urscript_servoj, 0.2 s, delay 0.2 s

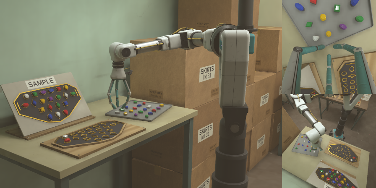R joints 82 69 -90 104 84 -82 -75, 541 -434 64, 1 0 -100, -34 94 0, 33, tips 0 -23 199, 20 11 199, -20 11 200. Torso joints 386. Base. Camera 156 1377 569, 14 -96 -23, -99 -15 0
servoj([1.4323, 1.2056, -1.5733, 1.8081, 1.4734, -1.4308, -1.3118])
rq_move(207)
set_thumb([0.000, -0.023, 0.199])
set_index([0.020, 0.011, 0.199])
set_middle([-0.020, 0.011, 0.200])
set_torso([0.386])
set_base([0.000, 0.000, 0.0000])

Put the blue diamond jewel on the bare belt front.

servoj([1.3924, 1.3962, -1.5391, 1.6990, 1.5065, -1.4099, -1.7199])
